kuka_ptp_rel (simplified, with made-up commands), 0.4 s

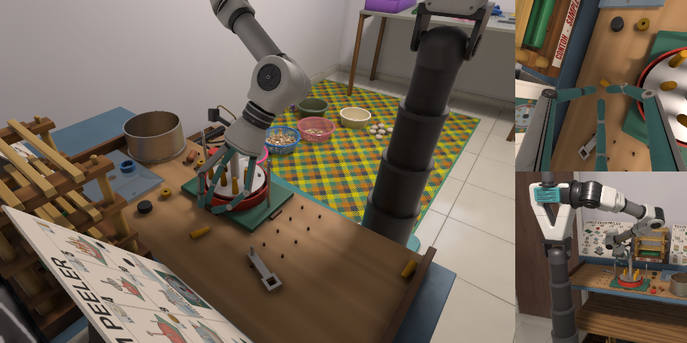R joints 61 47 -111 110 18 -73 -75, 555 -241 101, 49 -24 -84, -83 16 -53, 21, tips 0 -17 200, 15 8 199, -15 8 199. Torso joints 539. Base. Camera 866 172 567, -60 -53 -60, -65 76 -2

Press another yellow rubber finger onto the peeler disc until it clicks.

PTP_REL {A1 -1.12, A2 -0.83, A3 -0.42, A4 -3.06, A5 -1.74, A6 1.92, A7 1.04}
GRIP(21.8)
